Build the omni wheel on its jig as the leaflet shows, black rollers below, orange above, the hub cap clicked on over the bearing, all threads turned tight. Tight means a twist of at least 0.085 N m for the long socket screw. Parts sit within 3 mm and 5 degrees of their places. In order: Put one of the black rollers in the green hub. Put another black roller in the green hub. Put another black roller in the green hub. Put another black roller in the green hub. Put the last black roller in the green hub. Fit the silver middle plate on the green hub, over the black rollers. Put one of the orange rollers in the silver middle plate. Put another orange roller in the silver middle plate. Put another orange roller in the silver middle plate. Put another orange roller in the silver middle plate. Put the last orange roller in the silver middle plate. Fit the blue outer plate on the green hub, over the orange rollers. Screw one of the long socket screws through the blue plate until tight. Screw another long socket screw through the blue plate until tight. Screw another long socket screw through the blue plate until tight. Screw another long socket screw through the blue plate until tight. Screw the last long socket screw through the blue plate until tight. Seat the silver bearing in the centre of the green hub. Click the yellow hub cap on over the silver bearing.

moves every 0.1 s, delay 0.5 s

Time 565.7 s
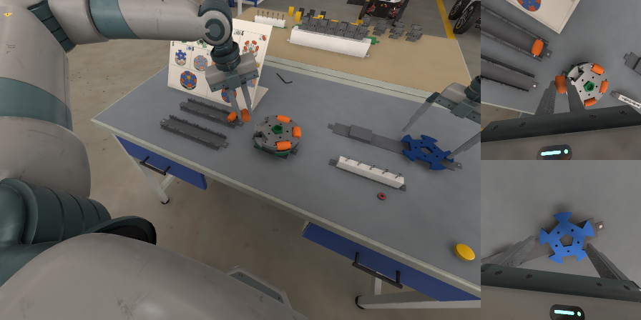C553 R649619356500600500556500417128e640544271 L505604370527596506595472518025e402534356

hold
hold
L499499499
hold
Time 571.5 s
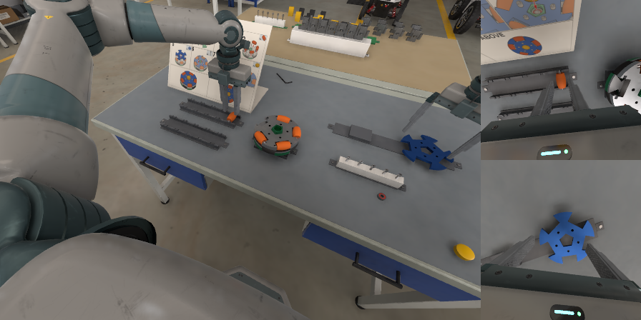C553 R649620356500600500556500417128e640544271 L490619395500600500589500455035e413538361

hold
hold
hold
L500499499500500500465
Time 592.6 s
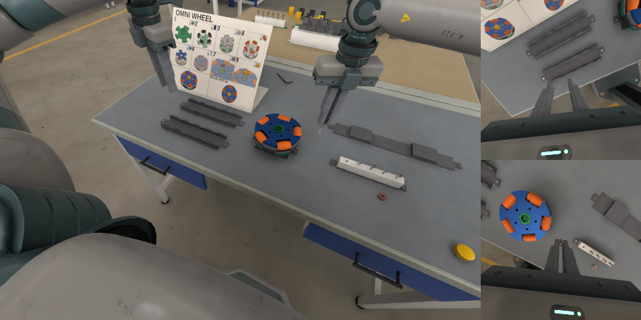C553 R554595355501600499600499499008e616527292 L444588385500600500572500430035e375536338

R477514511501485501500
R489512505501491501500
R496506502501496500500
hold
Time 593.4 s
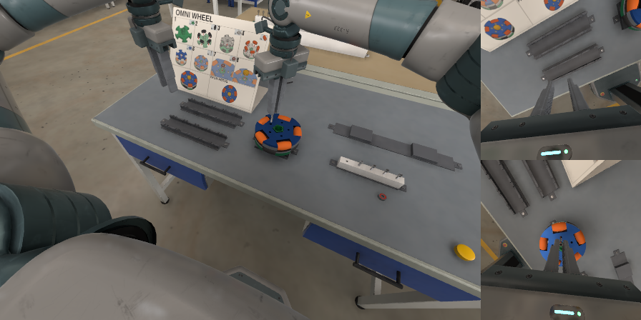C553 R524599370500600500588500547008e584532308 L445588385500600500572500430035e376536338

R501499498500491500500
R502500498500484500500
R501501498500484500500
R501502498
R500504498
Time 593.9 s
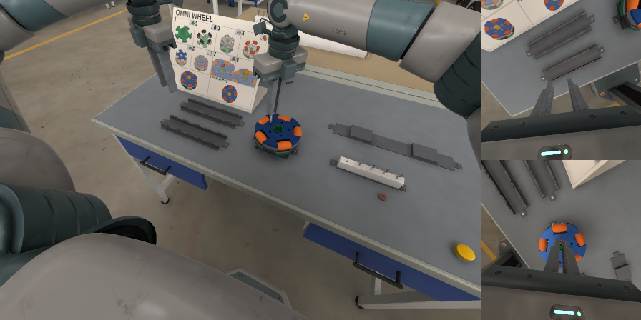C553 R524600370500600500588500548008e583533308 L445588385500600500572500430035e376536338

R500505498
R501505498
R501504498
hold
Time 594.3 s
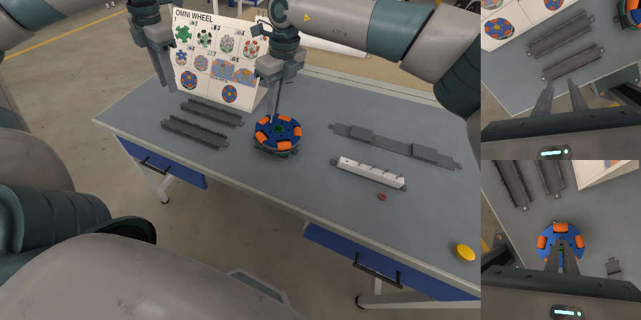C553 R524600370500600500580500560008e583533309 L445588385500600500572500430035e375536338

hold
hold
R500501499
R500503499
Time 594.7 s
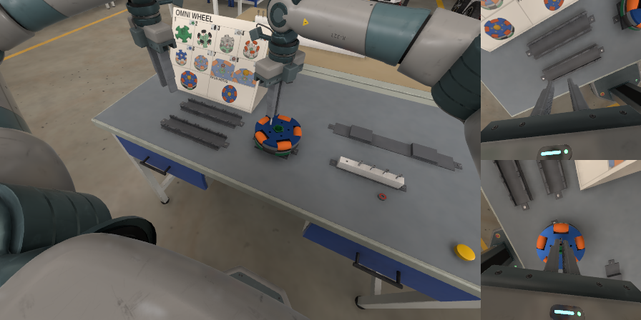C553 R524602370500600500579500561008e584535309 L445588385500600500572500430035e376536338

R500508499
R501512499
R501515499
R501515499
R500512498
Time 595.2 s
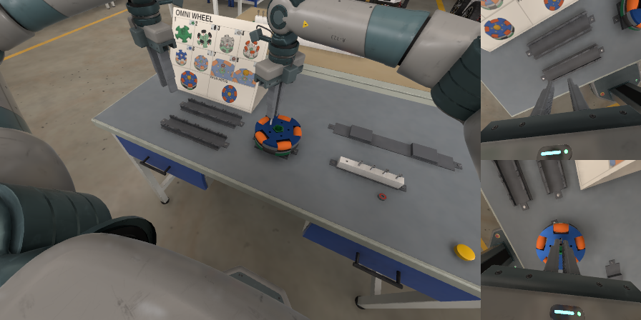C553 R524603370500600500579500561008e584535309 L445588385500600500572500430035e375536338

R500508498501504500500
R500503498501524500500
R501501499500546500500
R501500498500564501500e496494501
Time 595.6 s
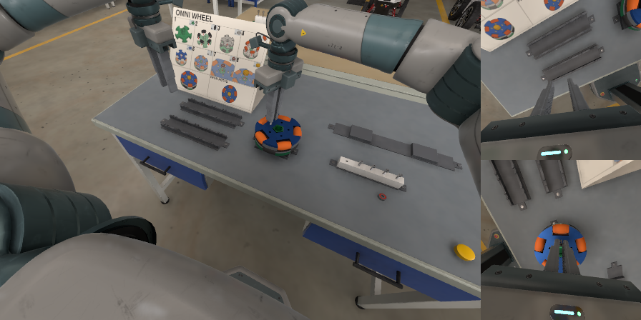C553 R524607370500600500579500561008e584537309 L445588385500600500572500430035e375536338

R501500498500570501500
R501500498500572500500
R501500498500572500500
R501500498500572500500
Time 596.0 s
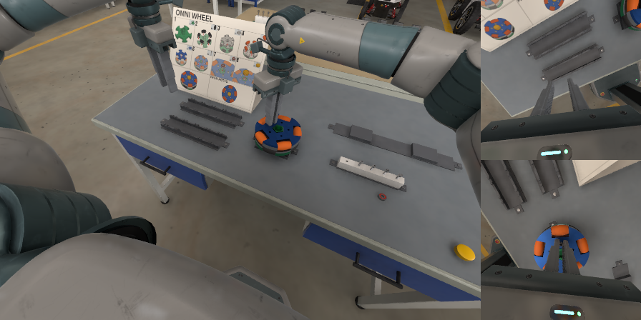C553 R524610370500600501587499549008e584539309 L445588385500600500572500430035e375536338

R501500498500572501500
R501500498500572501500
R501500498500572501500
R501500498500573500500
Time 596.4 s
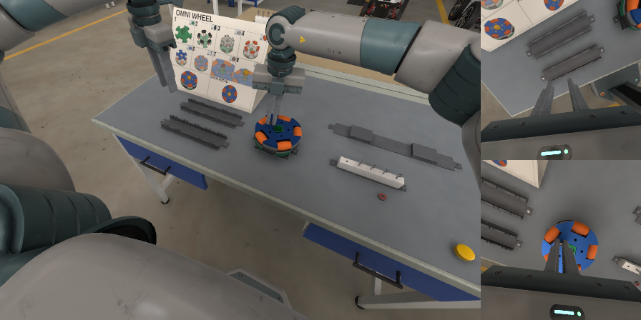C553 R524610370500600500596500470007e584537309 L445588385500600500572500430035e376536338

R501500498500573500500
R501500498500572500500e494491500
R501500498500572500500
R501500498500572500500
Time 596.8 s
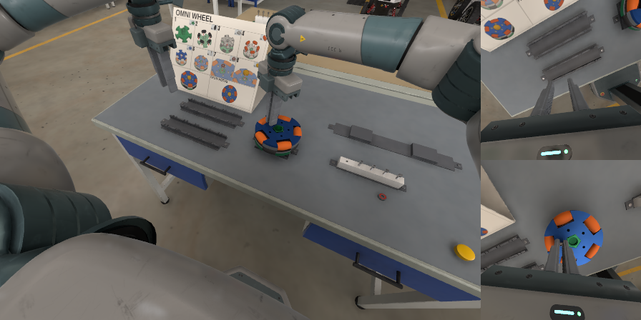C553 R524610370500600500541500409007e584535309 L445588385500600500572500430035e376536338

R501500498500572500500
R501500498500572500500
R501500498500572500500
R501500498500572500500
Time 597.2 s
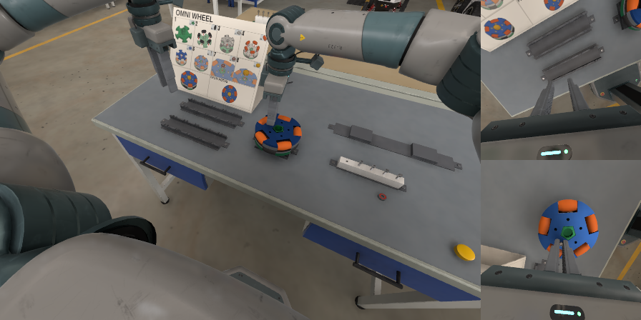C553 R524610370500600500458500409007e583532308 L445588385500600500572500430035e376536338

R501500498500572500500e491488499
R501500498500573500500
R501500498500574500500
R501500498500575500500
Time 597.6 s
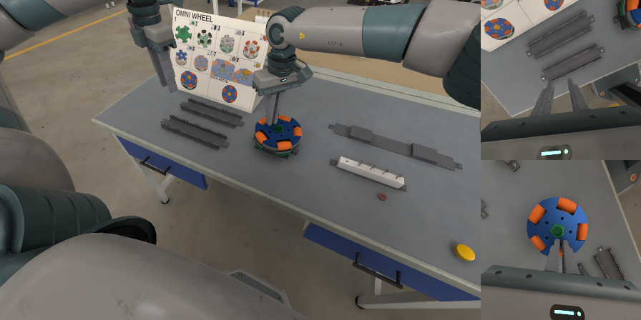C553 R524610370500600500404500472007e582528308 L445588385500600500572500430035e376536338

R501500498500575500500
R501500498500575500500
R501500498500576500500
R501500498500572500500
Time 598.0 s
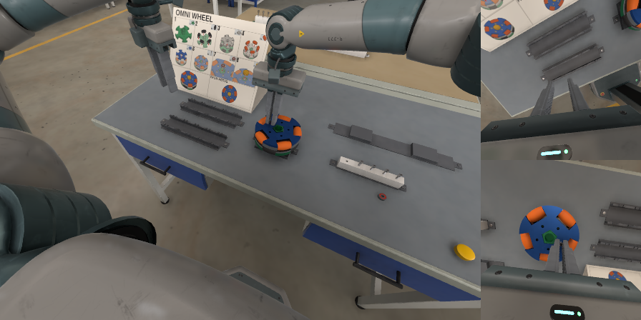C553 R524610370500600500416500555007e580524307 L445588385500600500572500430035e376536338

R501500498500552500500
R501500498500524500510
R501500498500485500500
R501500498500454500500
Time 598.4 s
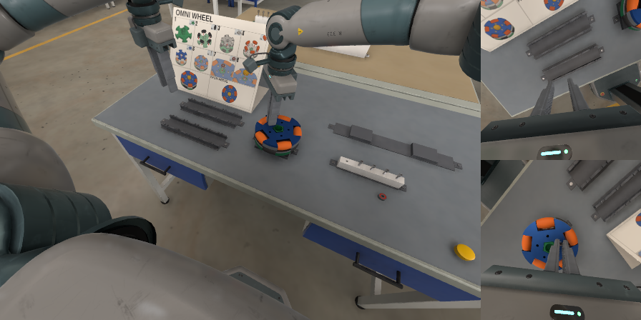C553 R524610370500600500489500599007e577519307 L445588385500600500572500430035e376536338

R500499499500436500500e506515504
R500498499500430500500
R500498499500430499500
R500499499500430499500
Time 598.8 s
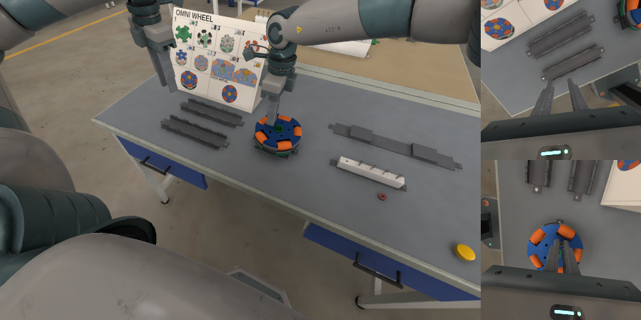C553 R524610370500600500543500590018e574515306 L445588385500600500572500430035e376536338

R500499499501430500500
R500499499500430500500
R501499498500430500500
R501499498500430500500
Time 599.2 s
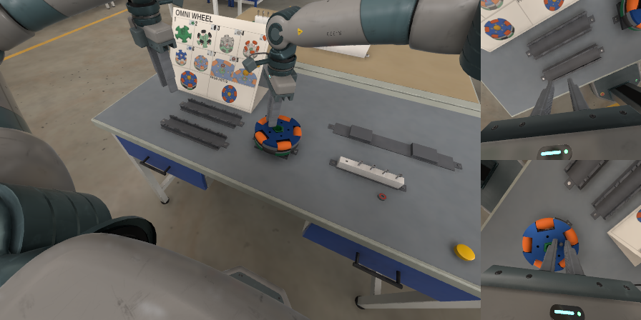C553 R524610370500600500473500596017e577518306 L445588385500600500572500430035e376536338

R501499499500430500500
R501499499500430500500
R500500499500430500500
R500499498500430500500
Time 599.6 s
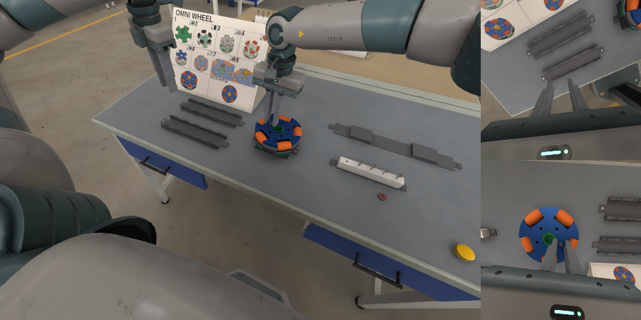C553 R524610370500600500411500545017e580523307 L445588385500600500572500430035e375536338

R500500498500429500500
R500499499500429500500e500509501
R500499499500430500500
R500499499500430500500
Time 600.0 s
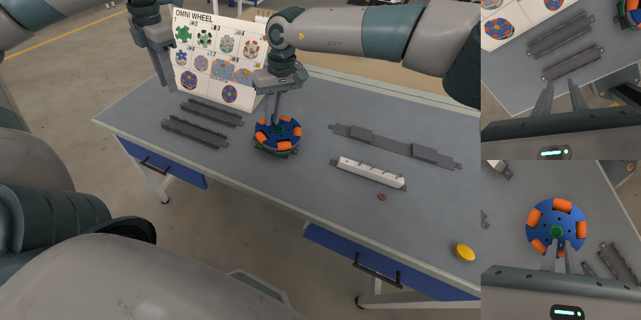C553 R524610370500600500407500464017e581528308 L445588385500600500572500430035e375536338

R500500498500430500500
R501499498500430500500
R501499498500430500500
R501499499500430499500
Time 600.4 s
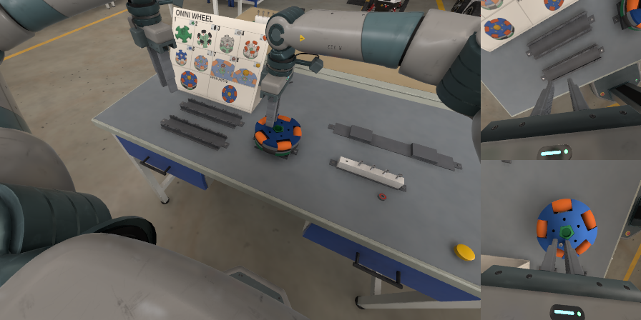C553 R524610370500600500464500407017e583532308 L445588385500600500572500430035e375536338

R500499499500430499500
R500499499500430499500
R500499499500430500500
R501500498500430500500
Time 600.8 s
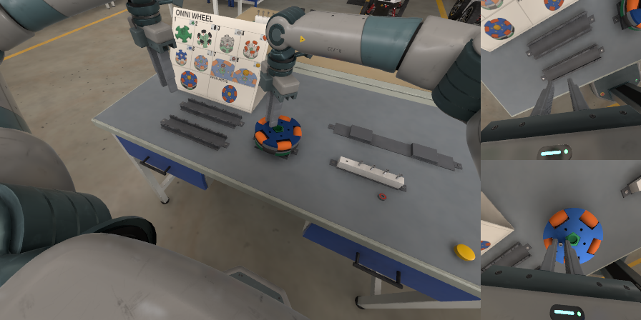C553 R524610370500600500544500410017e584535309 L445588385500600500572500430035e375536338

R501500498500429500500
R501499499500433500500
R500498499500452500500
R500499499500474500482
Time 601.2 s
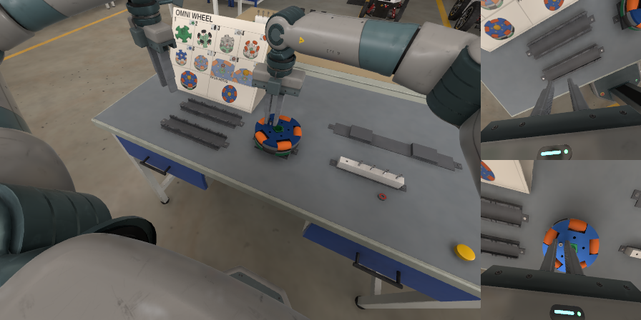C553 R524610370500600500596500472017e584537309 L445588385500600500572500430035e376536338

hold
R501499498500499500500
hold
hold
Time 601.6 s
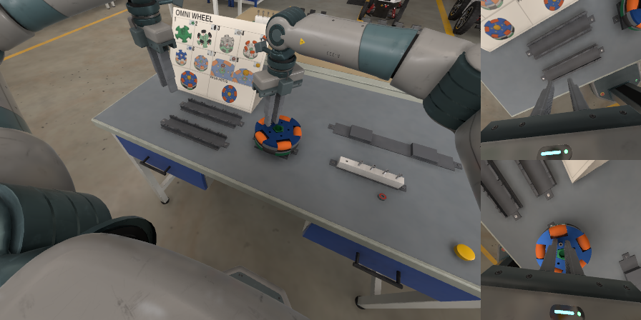C553 R524610370500600500586500550017e584540309 L445588385500600500572500430035e375536338

hold
R501499498500524500500e496495501
R501499498500548500500
R501499498500566500500
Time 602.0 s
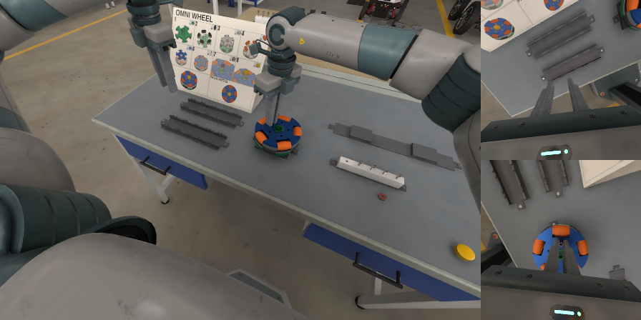C553 R524610370500600500579500562009e584540309 L445588385500600500572500430035e375536338

R501499499500571500500
R501499499500572500500
R501499499500573500500
R501499499500573500500
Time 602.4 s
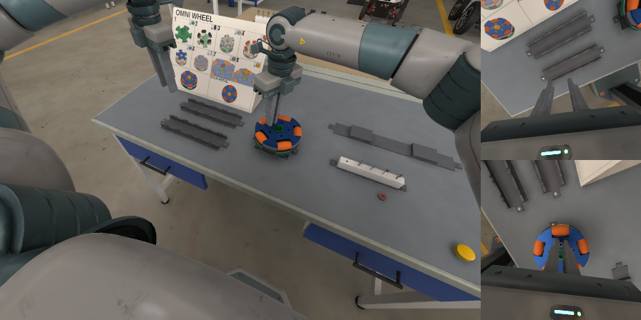C553 R524610370500600500586500551009e584540309 L445588385500600500572500430035e376536338

R501499498500573500500
R501499498500573500500
R501499498501572500500
R501499498500572500500
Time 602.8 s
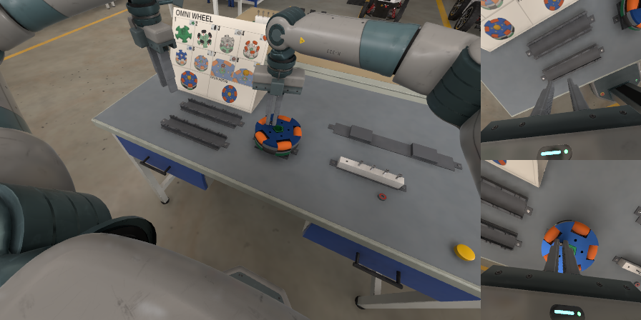C553 R524611370500600500596500471009e584537309 L445588385500600500572500430035e376536338

R501499498500572500500e494490500
R501499498500573500500
R501499498500573500500
R501499498500573500500
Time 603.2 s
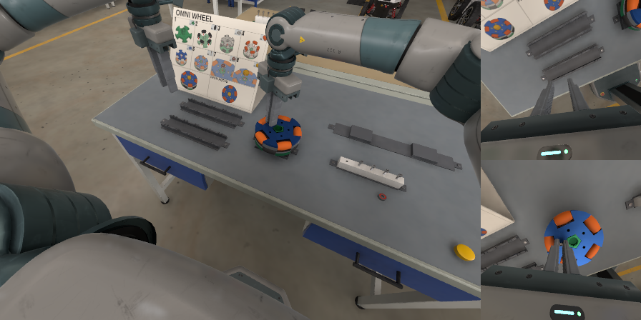C553 R524611370500600500540500409009e584536309 L445588385500600500572500430035e376536338

R501499498500572500500
R501499498500572500500
R501499498500572500500
R501499498500573500500
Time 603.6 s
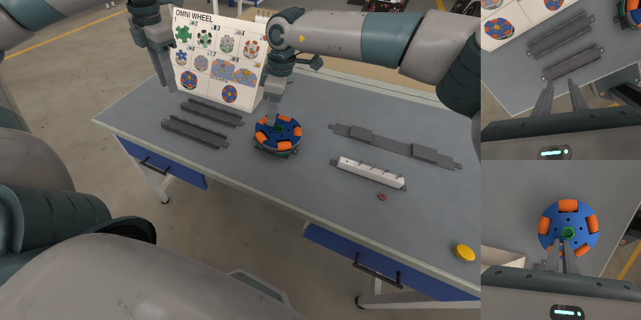C553 R524611370500600500458500409009e583532308 L445588385500600500572500430035e376536338

R501499498500573500500
R501499498500573500500
R501499498500572500500e490487499
R501498498500572500500
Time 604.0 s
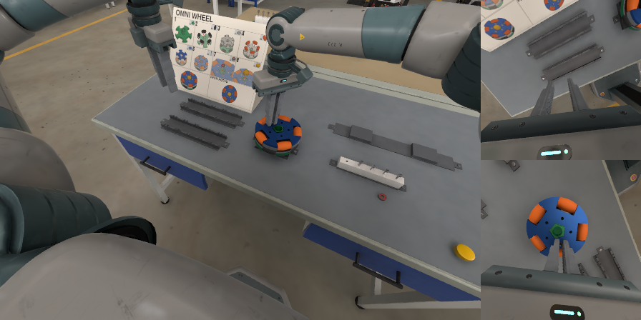C553 R524611370500600500404500472009e582529308 L445588385500600500572500430035e376536338

R501498498500573500500
R501498498500574500500
R501498498500575500500
R501498498500573500500
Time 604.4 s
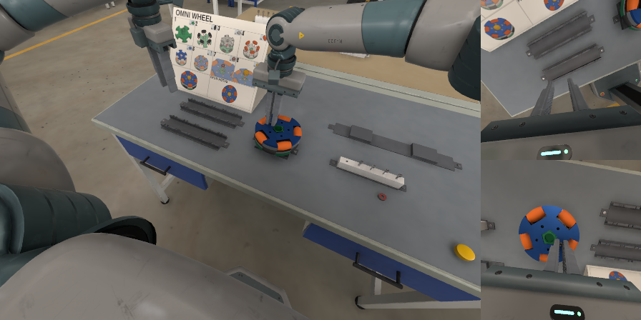C553 R524611370500600500416500555009e580525308 L445588385500600500572500430035e376536338

R501498498500554500500
R501498498500528500510
R501498498500489499508
R500498498500457499500
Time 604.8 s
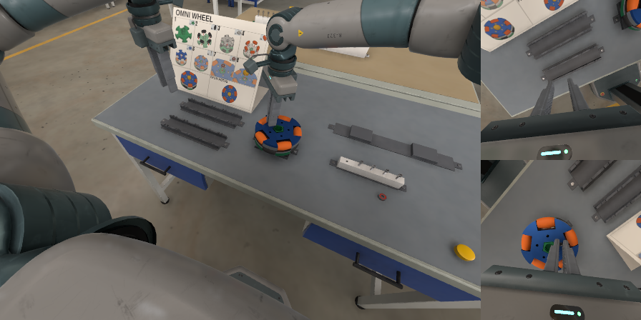C553 R524611370500600500487500599009e578520307 L445588385500600500572500430035e376536338

R500499499500437500500
R500500499500431500500
R501500499500430500500
R500499499500430500500
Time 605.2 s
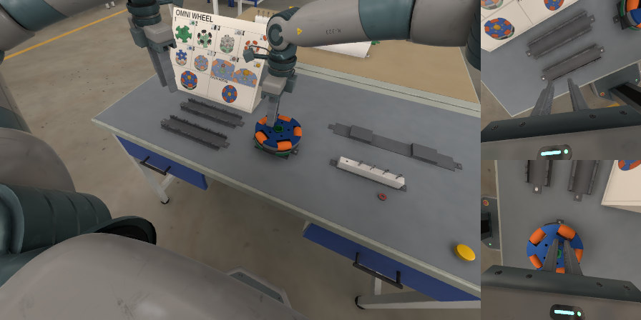C553 R524611370500600500543500590017e575515306 L445588385500600500572500430035e376536338

R500499499500429500500
R500499499500430500500
R500500498501430500500
R501499498501430500500
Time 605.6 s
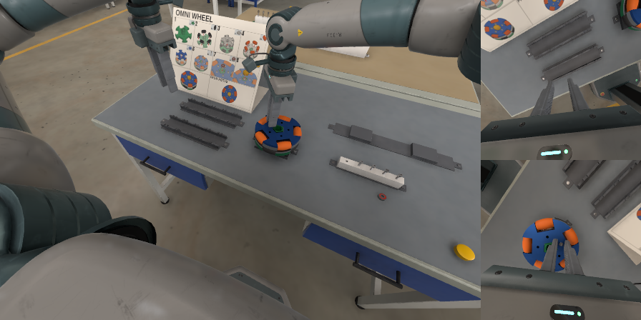C553 R524611370500600500475500597017e577519307 L445588385500600500572500430035e376536338

R501499498500430500500e502512502
R501499499500430499500
R500499499500430500500
R500499499500429500500
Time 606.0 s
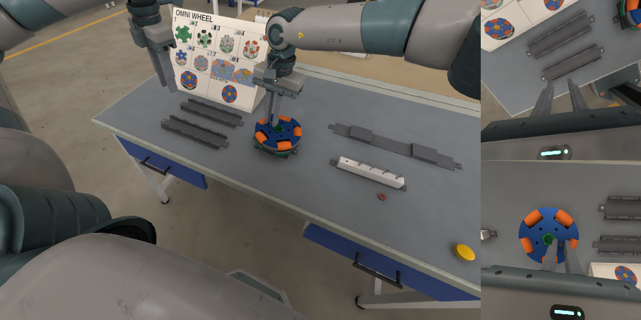C553 R524611370500600500412500547017e580525308 L445588385500600500572500430035e376536338

R500499499500430500500
R500499499500430500500
R500499498500430500500
R500500498500430500500
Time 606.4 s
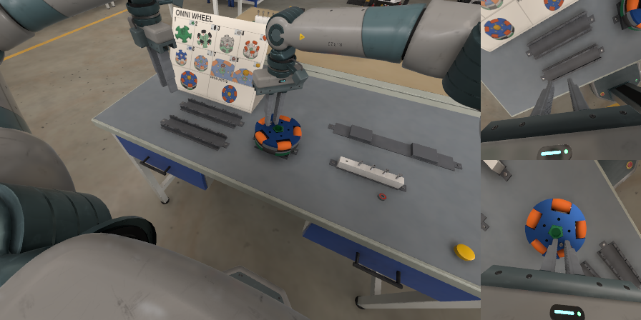C553 R524611370500600500406500466017e582528308 L445588385500600500572500430035e375536338

R501499498500430500500
R501499499500430499500
R501499499500429500500e499507501
R500499499500429500500
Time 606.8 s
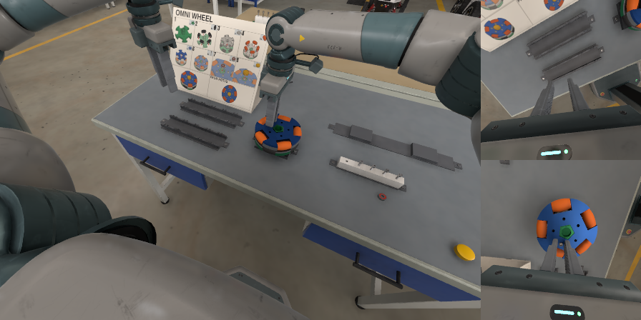C553 R524611370500600500461500408017e583532308 L445588385500600500572500430035e375536338

R500499498500430500500
R500499498500430499500
R501499499500430499500
R501499499500430500500
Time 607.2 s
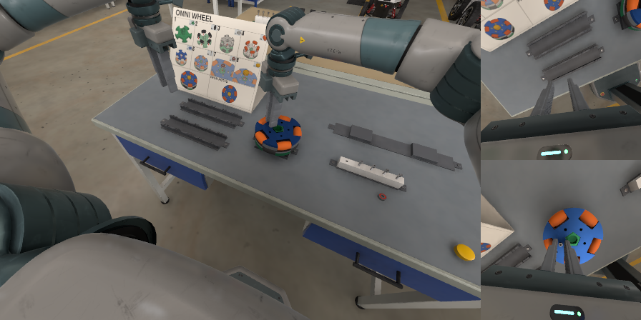C553 R524611370500600500542500409017e584536309 L445588385500600500572500430035e375536338

R501500499500430500500
R500499499500432500500
R500499498500450500500
R500499498500472500483
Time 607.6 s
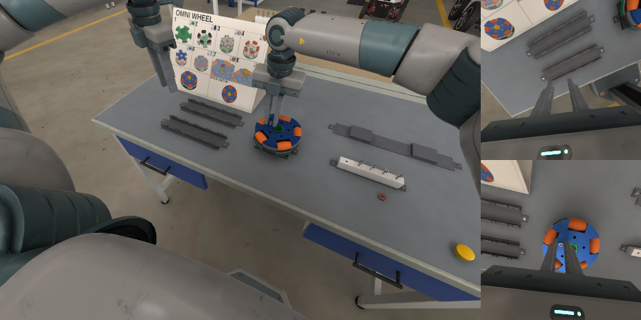C553 R524611370500600500595500470017e584538309 L445588385500600500572500430035e375536338

hold
hold
R501499499501501500500
hold
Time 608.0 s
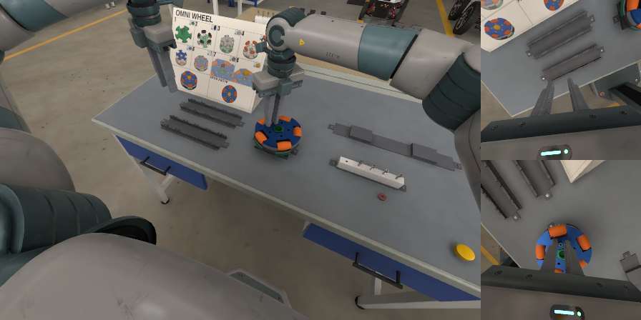C553 R524611370500600500587500549017e584540309 L445588385500600500572500430035e375536338

hold
hold
hold
hold
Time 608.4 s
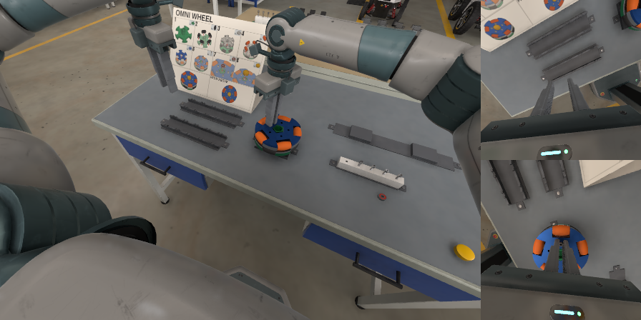C553 R524611370500600500579500562008e584541309 L445588385500600500572500430035e375536338

R500499499500524500500
R500499499500547500500
R500499499500566500500e494493501
R501499499500570500500
R501499499500572500500
R501499499500572500500
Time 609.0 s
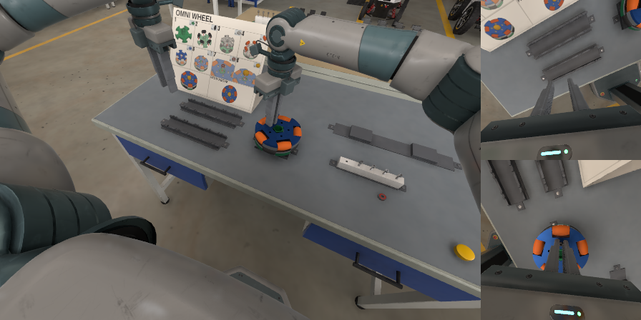C553 R524611370500600500579500561008e585540309 L445588385500600500572500430035e375536338

R501499499500572500500
R501499499501572500500
R501499499501572500500
R501499499501572500500
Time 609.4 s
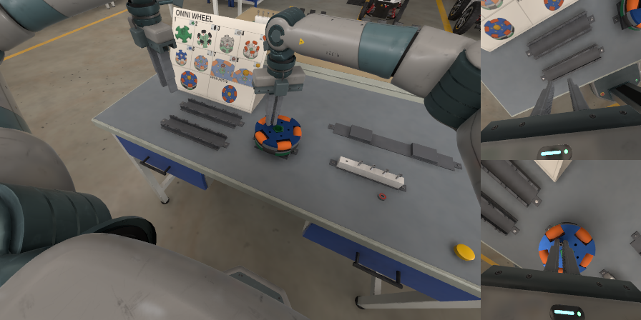C553 R524611370500600500600500502008e584538309 L445588385500600500572500430035e376536338

R501499498500572500500
R501499498501572500500
R501499498501573500500
R501499498501573500500e495490500
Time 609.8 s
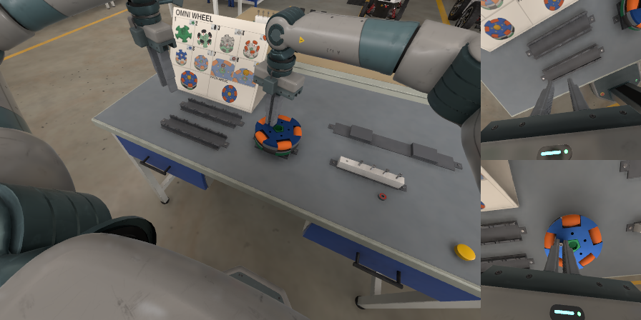C553 R524611370500600500567500426008e583536309 L445588385500600500572500430035e376536338

R501499498500572500500
R501499498500572500500
R501498498500572500500
R501498498500572500500
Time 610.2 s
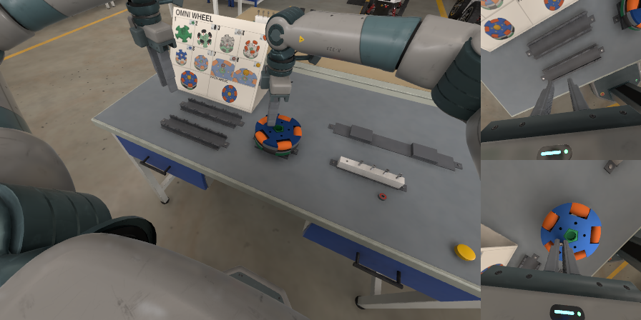C553 R524611370500600500489500401008e583534309 L445588385500600500572500430035e376536338

R501498498500572500500
R501498498500572500500e492488499
R501498498501572500500
R501498498501572500500
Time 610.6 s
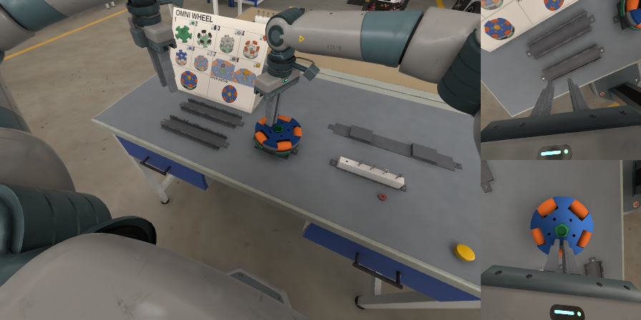C553 R524611370500600500417500444008e582531308 L445588385500600500572500430035e376536338

R501498498500572500500
R501498498500574500500
R500498498500575500500
R500498498500575500500
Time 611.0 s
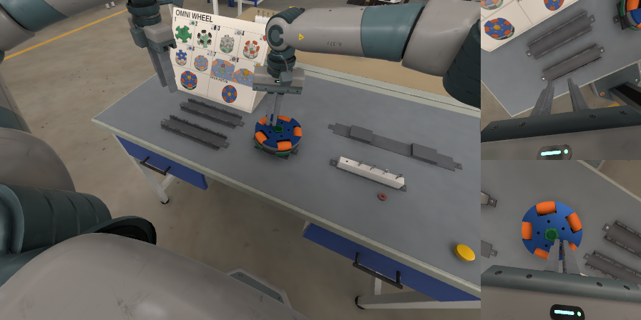C553 R524611370500600500403500525008e581527308 L445588385500600500572500430035e376536338

R500498498500573500500
R501498498500554500500
R501498498500527500510
R501498498500489500509
